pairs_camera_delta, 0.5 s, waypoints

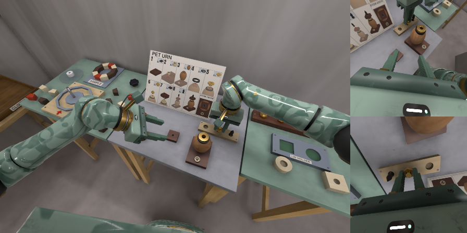R 187 48 635, -1 61 79, -93 -30 23, 22. L -47 45 512, 75 27 60, 20 78 -60, 53. Base. Head 8 52. Camera 571, 0 -61 -79

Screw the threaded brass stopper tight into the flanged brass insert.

R: position x=-19 y=-47 z=-91 rotation rx=+0.3 ry=-9.0 rz=-11.7 grip=-22 | L: position x=+0 y=+0 z=+0 | base forward=+0 left=+0 turn_left=+0.0
